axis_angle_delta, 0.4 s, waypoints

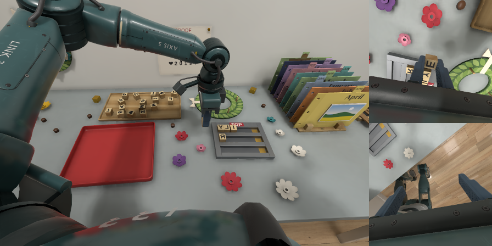R 318 -269 1135, 0 0 -100, 0 -100 0, 110. L 482 102 867, 0 0 -100, 92 39 0, 23. Base. Head 21 46. Camera 105 29 1238, 65 25 -71, 36 -93 0

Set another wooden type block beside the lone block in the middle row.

right position: 0.0 0.0 0.0
left position: -0.4 -8.9 -0.5; rotation: -0.10 0.01 -0.99 1.8; gripper: 1.7
base: 0.0 0.0 0.0
head: -0.1 -0.1
